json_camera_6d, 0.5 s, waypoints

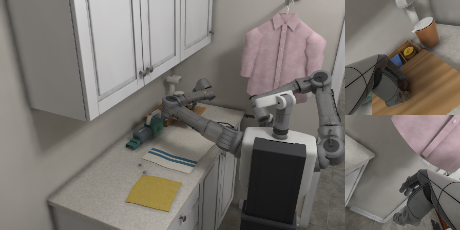R 533 83 1916, 14 77 62, 52 -59 62, 54, tips 13 16 134, 25 86 135, 6 86 135, -11 86 131. L 110 -33 2204, 0 90 44, 86 23 -46, 18, tips 15 -31 134, 26 -64 136, 6 -66 135, -11 -59 132. Base. Camera 1061, -1 -89 -45
{"right": {"position": [0.533, 0.083, 1.916], "rotation": [-0.845, -0.234, 0.481, 0.516, -0.592, 0.619], "gripper": 0.054, "thumb": [0.013, 0.016, 0.134], "index": [0.025, 0.086, 0.135], "middle": [0.006, 0.086, 0.135], "ring": [-0.011, 0.086, 0.131]}, "left": {"position": [0.110, -0.033, 2.204], "rotation": [0.515, -0.380, 0.768, 0.857, 0.229, -0.462], "gripper": 0.018, "thumb": [0.015, -0.031, 0.134], "index": [0.026, -0.064, 0.136], "middle": [0.006, -0.066, 0.135], "ring": [-0.011, -0.059, 0.132]}, "base": [0.000, 0.000, 0.000]}

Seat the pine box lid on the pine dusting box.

{"right": {"position": [0.533, 0.083, 1.916], "rotation": [-0.845, -0.233, 0.481, 0.516, -0.592, 0.619], "gripper": 0.054, "thumb": [0.013, 0.016, 0.134], "index": [0.025, 0.086, 0.135], "middle": [0.006, 0.086, 0.135], "ring": [-0.011, 0.086, 0.132]}, "left": {"position": [-0.010, -0.061, 2.263], "rotation": [0.515, -0.390, 0.763, 0.857, 0.237, -0.458], "gripper": 0.004, "thumb": [0.011, -0.047, 0.130], "index": [0.024, -0.053, 0.132], "middle": [0.006, -0.062, 0.133], "ring": [-0.011, -0.059, 0.132]}, "base": [0.000, 0.000, 0.000]}
